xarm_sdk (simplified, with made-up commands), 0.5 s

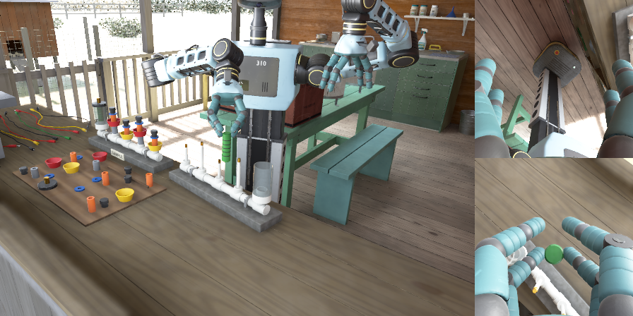R 583 69 1159, 61 22 -76, 34 -94 0, 16, tips 18 -16 131, 19 16 131, -19 17 131, -19 -17 132. L 349 341 1254, 0 0 -100, 64 -77 0, 112, tips 19 66 131, 19 -66 131, -19 -66 131, -19 66 131. Base. Camera 1413 355 1465, -88 -27 -40, -31 95 3
right.set_servo_cartesian([583.5, 69.0, 1159.0, 179.7, -40.6, 19.8])
right.set_gripper_position(121)
right.move_thumb(18.4, -16.3, 131.1)
right.move_index(18.6, 15.8, 131.3)
right.move_middle(-18.6, 17.2, 131.5)
right.move_ring(-18.6, -17.1, 131.6)
left.set_servo_cartesian([349.1, 340.7, 1253.9, 180.0, -0.1, 39.9])
left.set_gripper_position(850)
left.move_thumb(18.6, 66.1, 131.0)
left.move_index(18.6, -66.1, 131.1)
left.move_middle(-18.6, -66.1, 131.1)
left.move_ring(-18.6, 66.1, 131.0)
base.move(0.0, 0.0, 0.0)

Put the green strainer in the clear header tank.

right.set_servo_cartesian([552.3, 163.3, 1165.6, 179.8, -40.7, 26.5])
right.set_gripper_position(125)
right.move_thumb(18.4, -15.9, 131.1)
right.move_index(18.6, 16.1, 131.4)
right.move_middle(-18.6, 8.1, 128.4)
right.move_ring(-18.6, -8.3, 129.3)
left.set_servo_cartesian([349.0, 340.7, 1253.9, 179.9, 0.0, 39.9])
